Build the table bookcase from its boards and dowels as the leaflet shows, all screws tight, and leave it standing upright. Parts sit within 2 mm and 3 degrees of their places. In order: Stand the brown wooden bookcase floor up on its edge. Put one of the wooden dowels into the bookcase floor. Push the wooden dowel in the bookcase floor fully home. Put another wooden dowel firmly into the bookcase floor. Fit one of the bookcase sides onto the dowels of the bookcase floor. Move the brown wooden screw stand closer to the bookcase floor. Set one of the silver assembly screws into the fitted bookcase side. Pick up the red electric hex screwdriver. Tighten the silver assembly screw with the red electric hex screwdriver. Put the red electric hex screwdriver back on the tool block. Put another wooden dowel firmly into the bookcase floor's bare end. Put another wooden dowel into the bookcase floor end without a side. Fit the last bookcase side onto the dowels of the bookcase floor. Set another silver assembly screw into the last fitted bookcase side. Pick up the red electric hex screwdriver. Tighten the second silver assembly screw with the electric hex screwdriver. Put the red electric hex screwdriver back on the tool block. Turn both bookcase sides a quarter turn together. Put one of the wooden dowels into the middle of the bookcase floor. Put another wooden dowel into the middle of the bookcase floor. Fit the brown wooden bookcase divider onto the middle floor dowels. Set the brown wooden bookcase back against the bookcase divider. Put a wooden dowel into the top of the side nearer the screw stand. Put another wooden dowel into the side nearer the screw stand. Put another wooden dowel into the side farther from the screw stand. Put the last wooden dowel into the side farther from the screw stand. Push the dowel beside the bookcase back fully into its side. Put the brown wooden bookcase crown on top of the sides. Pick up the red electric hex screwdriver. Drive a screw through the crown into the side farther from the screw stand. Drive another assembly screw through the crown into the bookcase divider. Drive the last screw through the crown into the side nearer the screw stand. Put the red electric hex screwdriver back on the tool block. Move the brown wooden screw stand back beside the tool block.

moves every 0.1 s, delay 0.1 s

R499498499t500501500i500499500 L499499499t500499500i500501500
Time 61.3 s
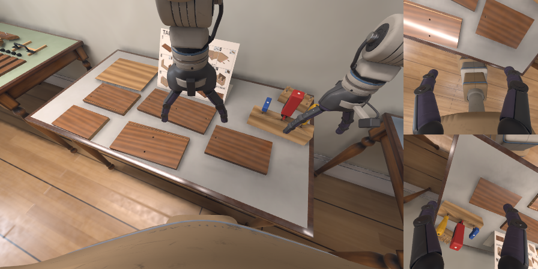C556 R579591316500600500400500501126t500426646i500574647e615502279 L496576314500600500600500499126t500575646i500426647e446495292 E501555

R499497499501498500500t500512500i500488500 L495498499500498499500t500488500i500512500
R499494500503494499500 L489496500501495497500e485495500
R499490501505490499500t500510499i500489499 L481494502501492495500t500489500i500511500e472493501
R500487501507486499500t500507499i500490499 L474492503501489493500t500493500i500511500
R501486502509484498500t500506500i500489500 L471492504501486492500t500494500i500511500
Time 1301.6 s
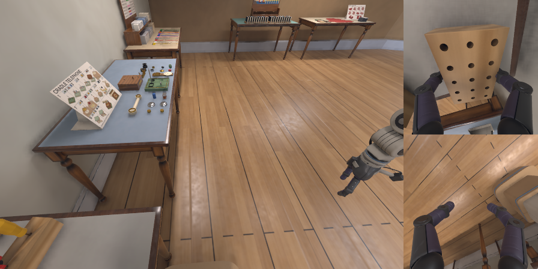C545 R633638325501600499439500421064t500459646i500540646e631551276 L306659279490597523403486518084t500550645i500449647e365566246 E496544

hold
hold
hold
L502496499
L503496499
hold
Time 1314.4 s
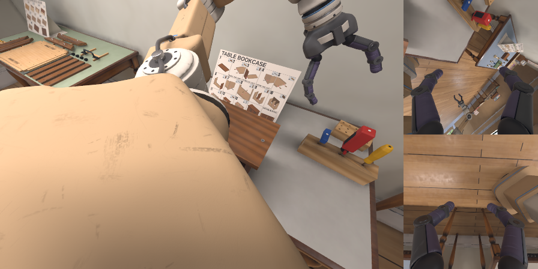C552 R609636110499600499415500553064t500459646i500540646e560548107 L582556330559574468581443515112t500564646i500436646e499529373 E580552

B479483570
B481485562
B483487556
B484488551
B487490543
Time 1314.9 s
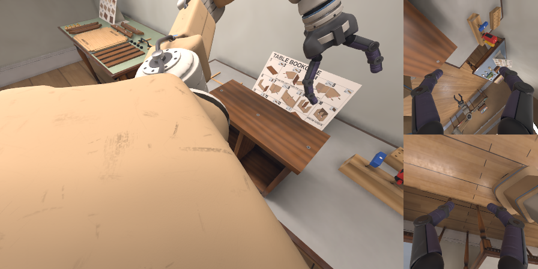C552 R609636110499600499415500553064t500459646i500540646e560548107 L582556330558574468581443515112t500564646i500436646e499529373 E580552

B489492534
B492495524
B495497515
B498499507
hold
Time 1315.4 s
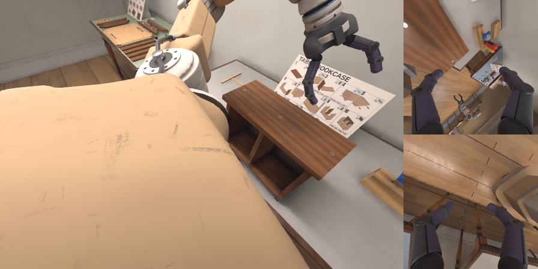C552 R609636110499600499415500553064t500459646i500540646e560548107 L582556330558574468581443515112t500564646i500436646e500529373 E580552

hold
hold
hold
E493500
E474498
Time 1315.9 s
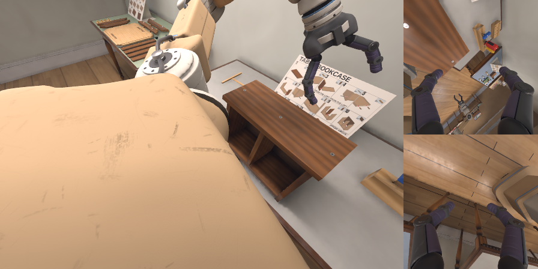C552 R609636111499600499415500552064t500459646i500540646e560548107 L581556330559574468581443515112t500564646i500436646e498529373 E580552

E445495
E413491
E383488
E361486
E347485
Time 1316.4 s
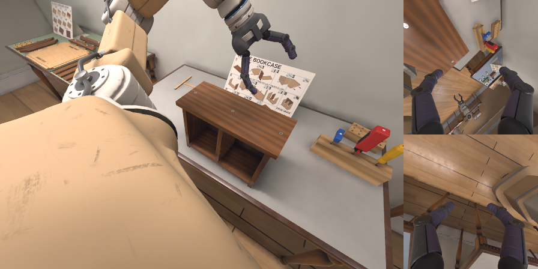C550 R652637171500600499400500509064t500459646i500540646e609549146 L529557355567574497566443549112t500564646i500436646e436530357 E553549

E342484
E348485
E365486
E389489
E421492
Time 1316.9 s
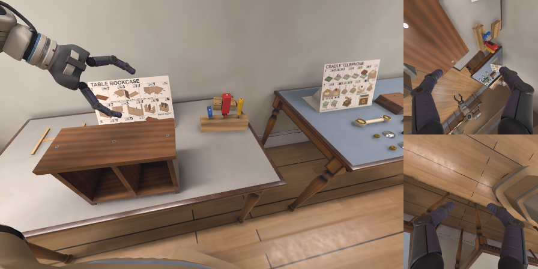C545 R650638293501600499423500437064t500459646i500540646e638551246 L434558339550574545512443581112t500564646i500436646e366531274 E509545

hold
hold
hold
hold
hold
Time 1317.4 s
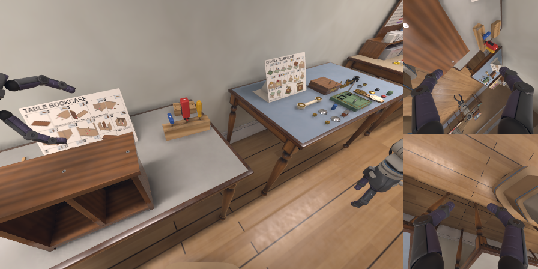C545 R639639315501600499433500426064t500459646i500540646e634551266 L418558327542574552500443582112t500564646i500436646e361532253 E500544

hold
hold
hold
hold
hold
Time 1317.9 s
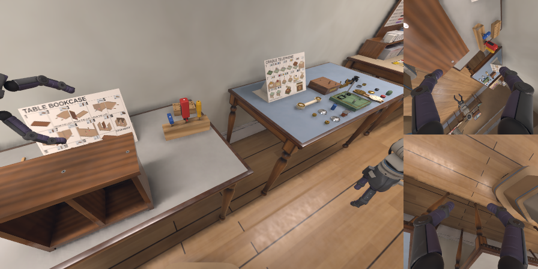C545 R639639315501600499433500425064t500459646i500540646e634551266 L418558327542574552500443582112t500564646i500436646e361532253 E500544

hold
hold
hold
hold
hold
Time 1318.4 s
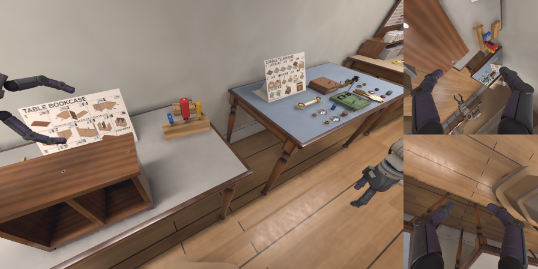C545 R639639315501600499433500425064t500459646i500540646e634551266 L418558327542574552500443582112t500564646i500436646e361532253 E500544

done
